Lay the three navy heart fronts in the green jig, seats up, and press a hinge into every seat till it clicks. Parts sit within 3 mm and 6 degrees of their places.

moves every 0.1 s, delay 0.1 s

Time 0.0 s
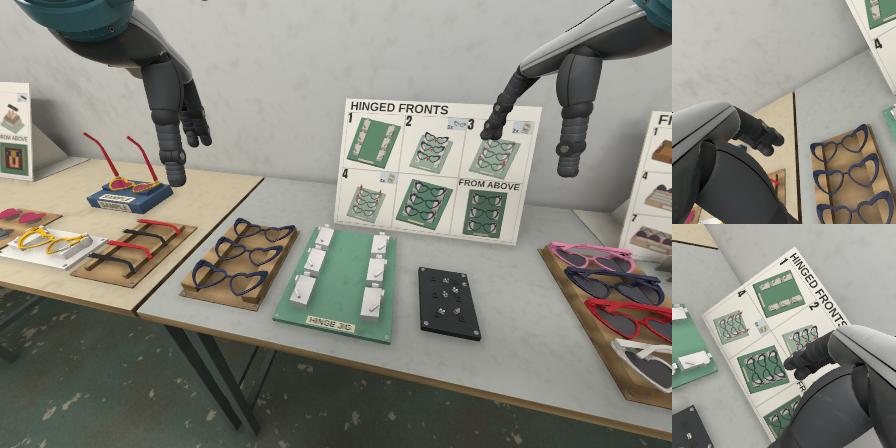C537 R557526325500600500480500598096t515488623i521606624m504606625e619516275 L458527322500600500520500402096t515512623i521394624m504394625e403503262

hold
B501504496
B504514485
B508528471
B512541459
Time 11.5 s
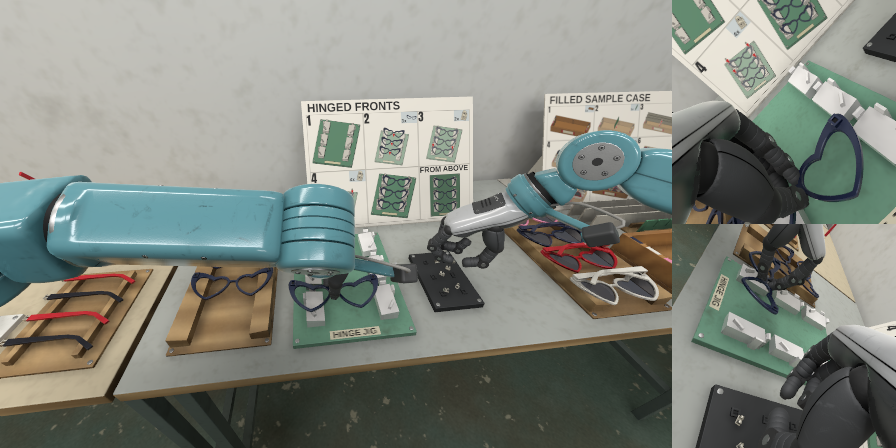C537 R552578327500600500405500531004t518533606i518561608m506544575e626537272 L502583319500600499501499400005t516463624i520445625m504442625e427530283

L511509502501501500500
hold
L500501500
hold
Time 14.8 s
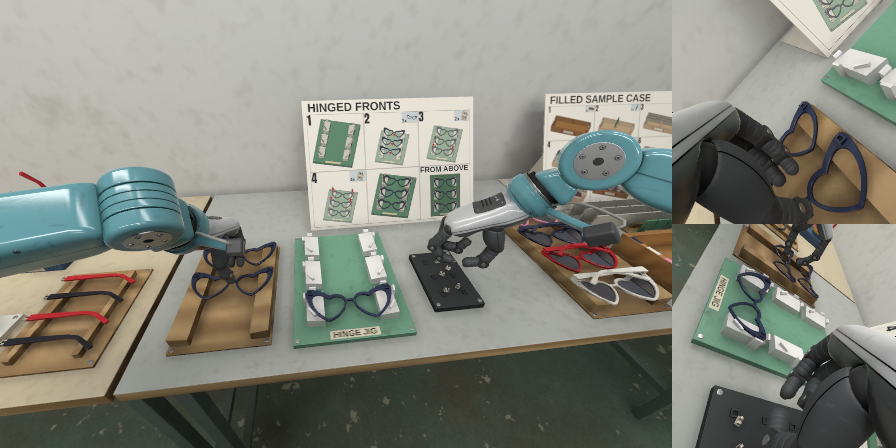C537 R552578327500600500405500531004t518533606i518561608m506544575e626537272 L454585331500600500501500400023t515472625i521435625m504434625e392534265

hold
hold
L501505500501499500500
L502509499
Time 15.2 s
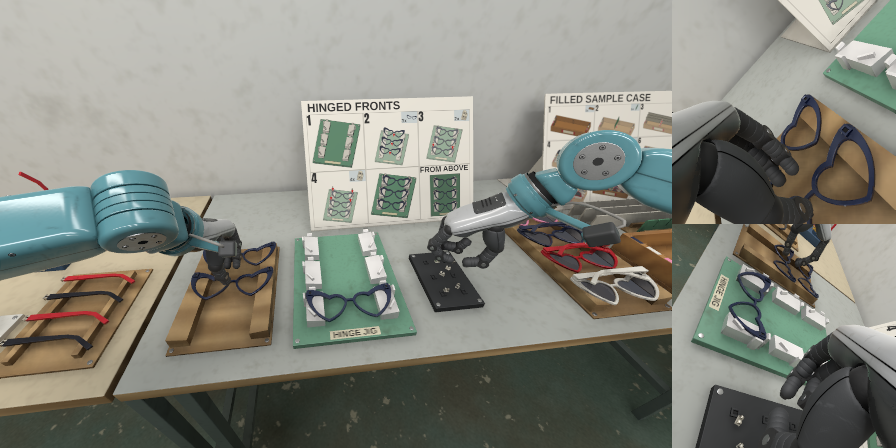C537 R552578327500600500405500531004t518533606i518561608m506544575e626537272 L452585331500600500500500400023t515472625i521435625m504434625e391534265

L502511499
L501511500t500496500i500501501m500503500
L500508500t500494500i500503501m500505500
L500504500t500494500i500505500m500505500
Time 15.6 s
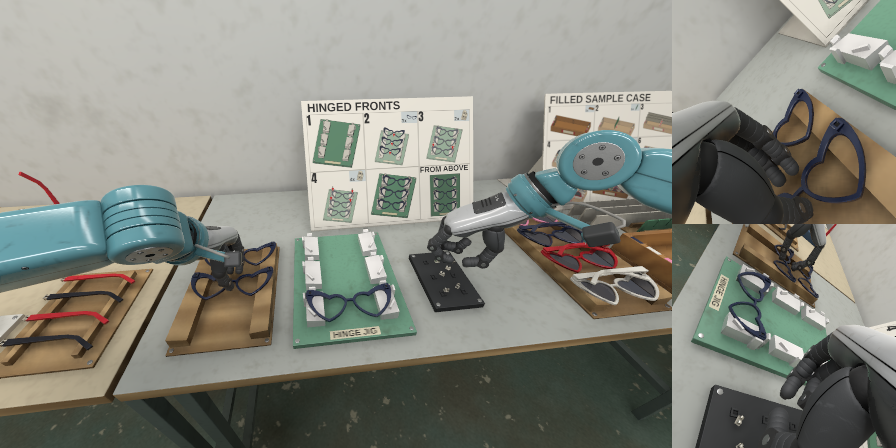C537 R552578327500600500405500531004t518533606i518561608m506544575e626537272 L453590331500600500501500400020t515470625i521435626m504436625e391537265

Lt500494500i500507500m500505500
Lt500494500i500507500m500505500
Lt500494500i500501500m500506500
Lt500493499m500500499
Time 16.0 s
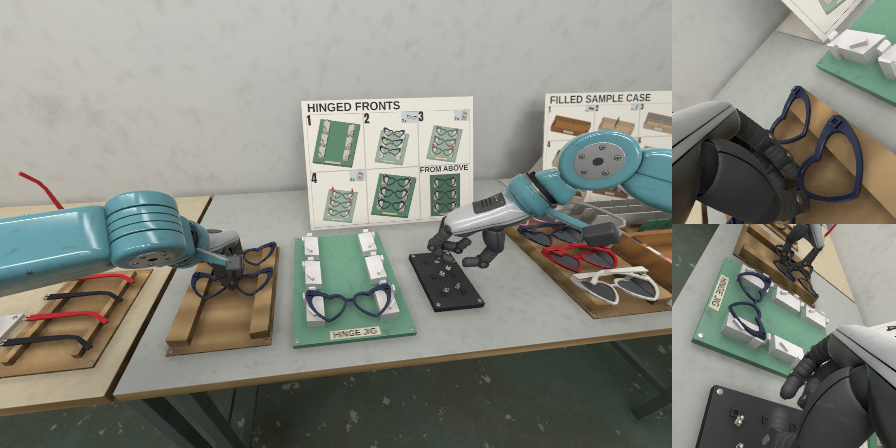C537 R552578327500600500405500531004t518533606i518561608m506544575e626537272 L453591331500600500501500400009t515465625i521441626m504441626e391537265

Lt500493498i499507498m501502499
L501499500t501489496i499511497m501504498
L503490501m500506498
L508481502i500507498
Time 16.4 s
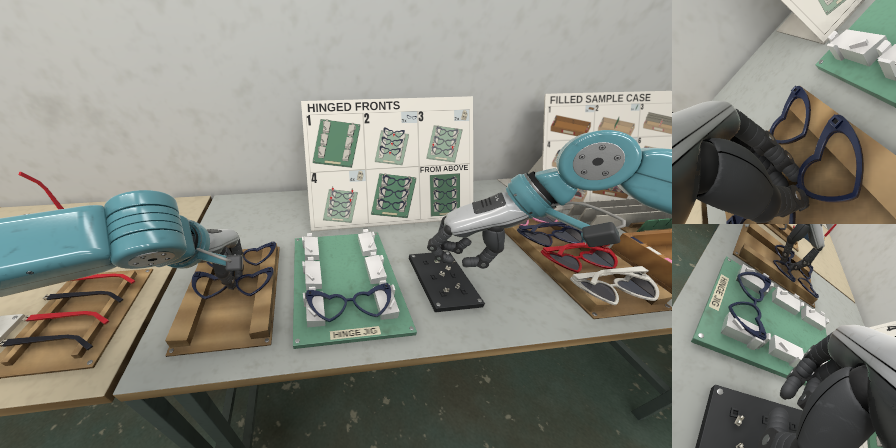C537 R552578327500600500405500531004t518533606i518561608m506544575e626537272 L453590331500600500501500400006t515463625i521444625m504441626e392537265

L525478504t501489496i500505498e519485514
L542482506e532485523
L552489508t500488496
L555496508
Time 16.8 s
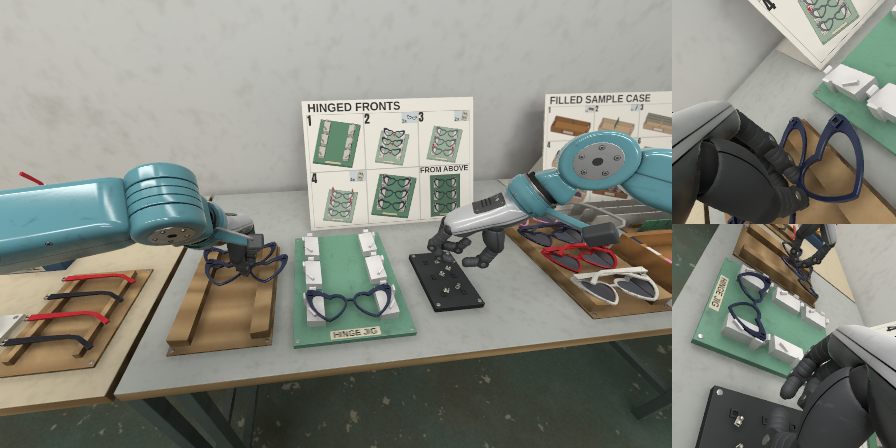C537 R552578327500600500405500531004t518533606i518561608m506544575e626537272 L465582333500600500501500400006t516464625i521444625m504441626e403532274

L556500508t500488496i500506498m501506497
L556501508e550498520
L556502508t500486495i500507498
L552504508
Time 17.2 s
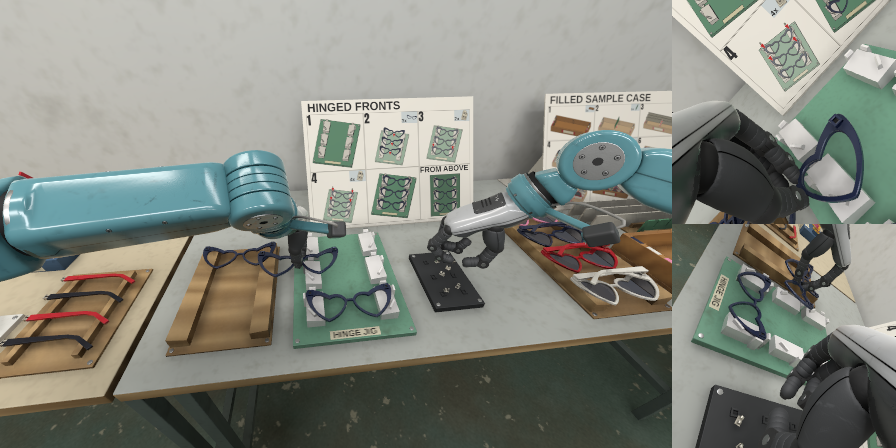C537 R552578327500600500405500531004t518533606i518561608m506544575e626537272 L489582336500600500501500400005t516464625i521444625m504442626e425531282

L540509506500501500500
L526512504m500507497
L512509502
hold
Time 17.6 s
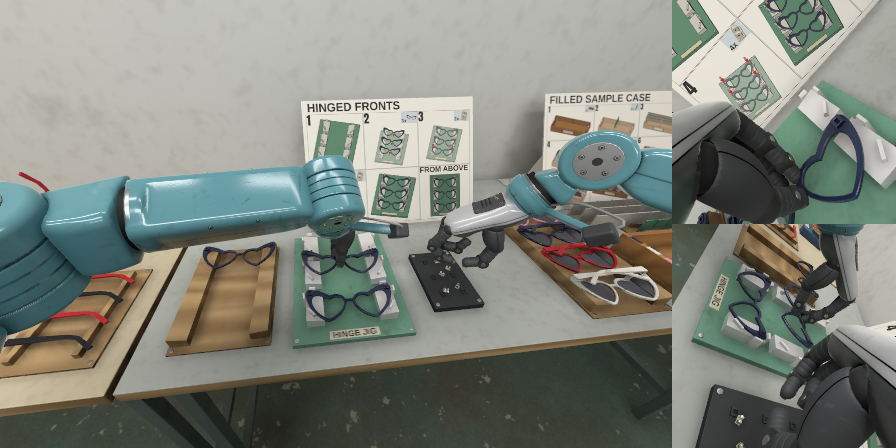C537 R552578327500600500405500531004t518533606i518561608m506544575e626537272 L504585338500600499501499400005t516463624i521444626m504441626e436534285

hold
hold
L500503499502497500500
L500506498504495500500
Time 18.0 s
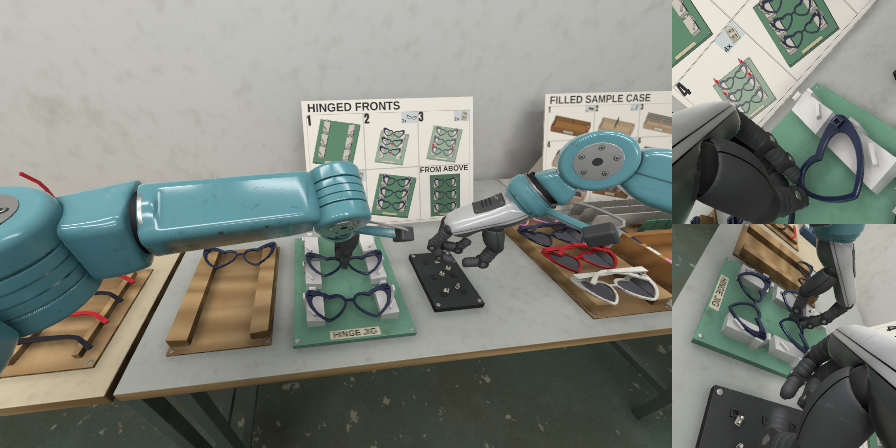C537 R552578327500600500405500531004t518533606i518561608m506544575e626537272 L504586339500600500501500400005t516463624i521444626m504441626e437535285

L500508498503496500500e501510501
L499508499t499490497i500505498m500505498e500513501
L500506500t500497499i500502499m500502499
Lt500501500i500499500m500499500
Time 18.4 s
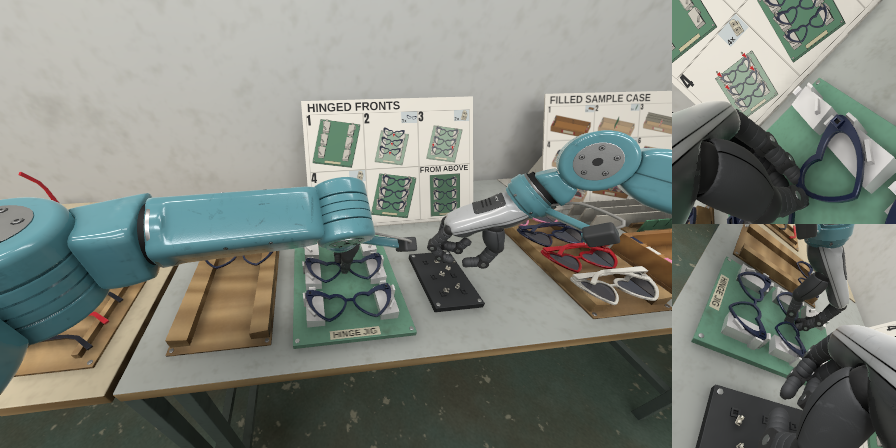C537 R552578327500600500405500531004t518533606i518561608m506544575e626537272 L504589338500600503506503400005t516463624i521444626m504441626e437538285

L500501500t500501500i500498500
Lt500501500i500498500m500498500
Lt500502500i500498500m500497500
Lt500505500i500493500m500494500
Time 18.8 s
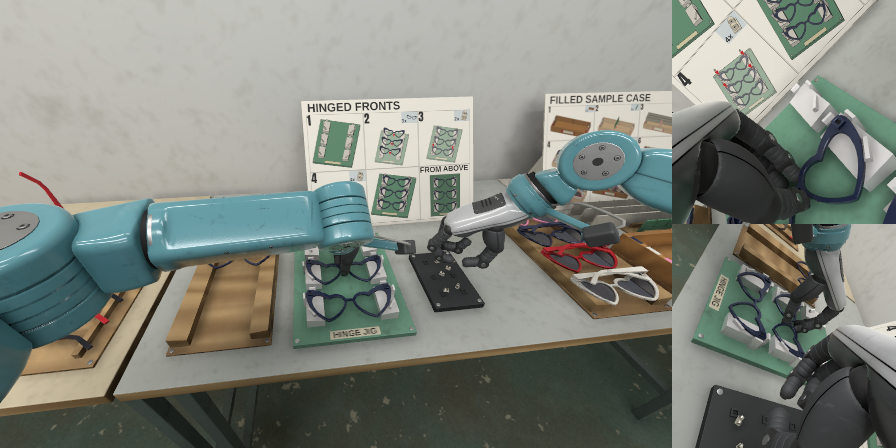C537 R552578327500600500405500531004t518533606i518561608m506544575e626537272 L504590338500600504506504400009t516465625i521443625m504440626e437539285

Lt499508500i500490500
Lt499508499i500493500
Li500498500
L499498500t500501500
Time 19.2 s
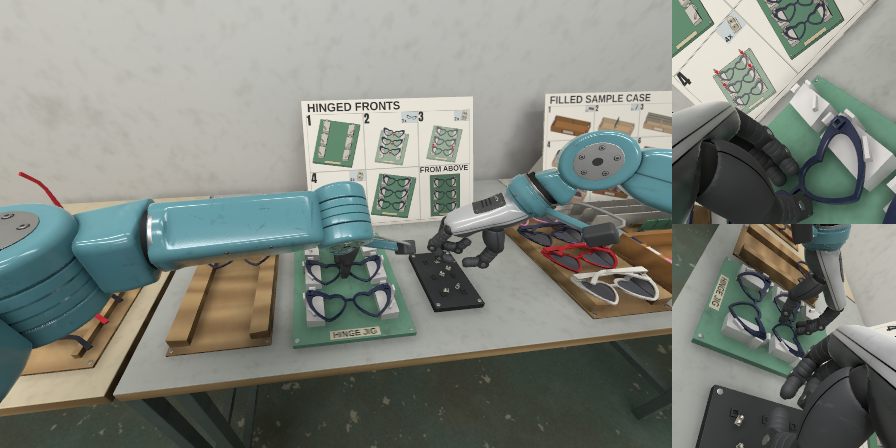C537 R552578327500600500405500531004t518533606i518561608m506544575e626537272 L504590338500600503506503400024t515473624i521433626m504434626e437539285

L496490501t500499501
L490481502499500500500t500498500
L473481506499501500500
L455486510
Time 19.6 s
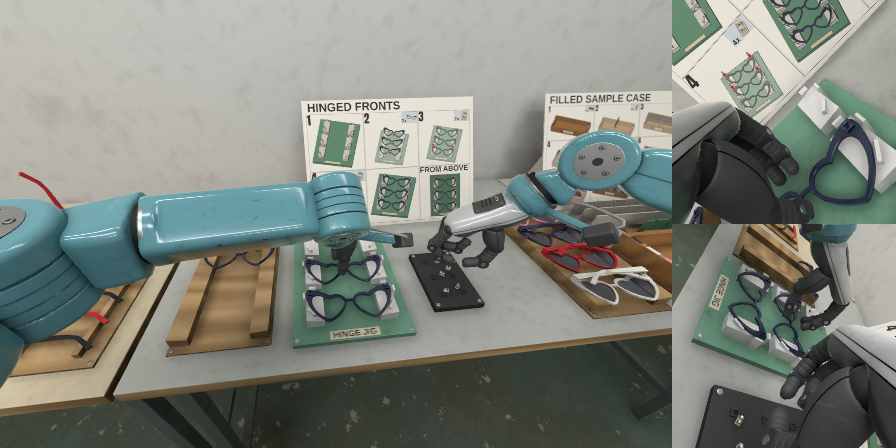C537 R552578327500600500405500531004t518533606i518561608m506544575e626537272 L501585339500600503505503400024t515473624i521434625m504434626e432536284

L445493512499501500500e455496490
L443497512499501500500e456498487
L443500512499502500500e458501485
L443500511e462501484
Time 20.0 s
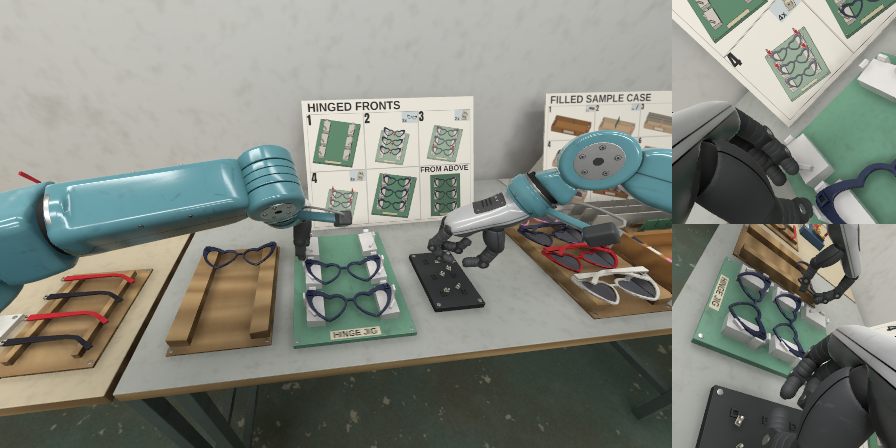C537 R552578327500600500405500531004t518533606i518561608m506544575e626537272 L478582344500600502504502400023t515472624i521434625m504434626e414535279

L443502511499501500500
L447503511499501500500
L458508509499501500500
L472511506499501500500
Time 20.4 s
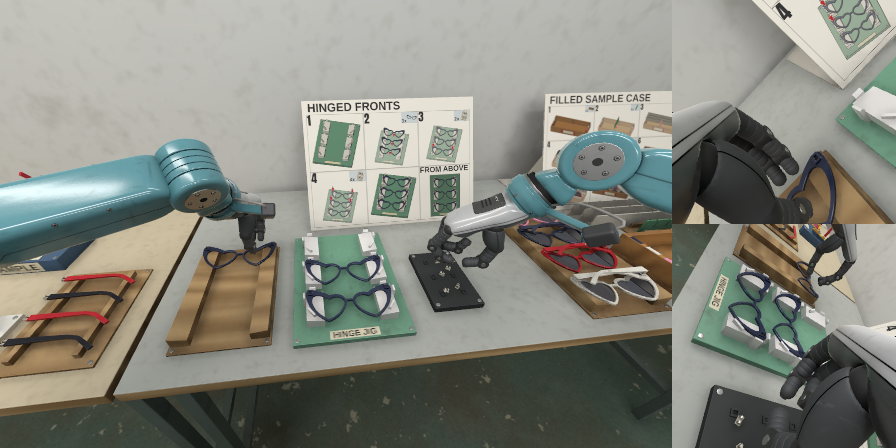C537 R552578327500600500405500531004t518533606i518561608m506544575e626537272 L455583348500600501502501400023t515472624i521434625m504434626e401538273

L486508503
hold
L500500500
hold
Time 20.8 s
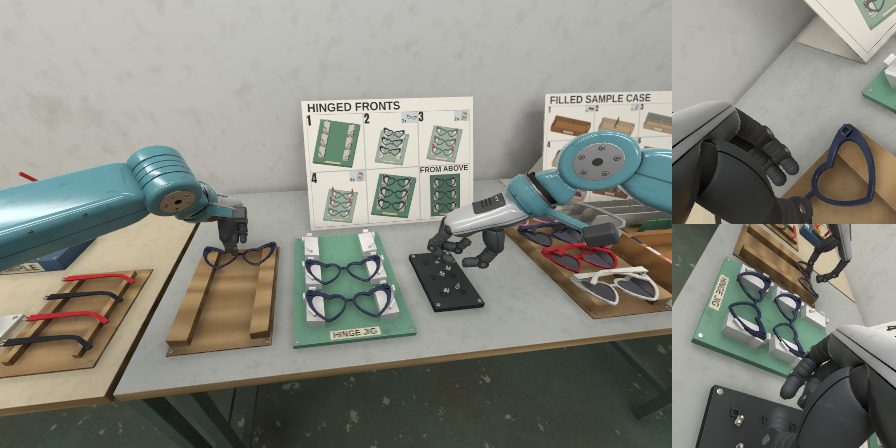C537 R552578327500600500405500531004t518533606i518561608m506544575e626537272 L450586349500600500501500400023t515472624i521434625m504434626e399539272

hold
hold
R500511500 L501505500
R500522500 L502509500
R500527499 L502512499
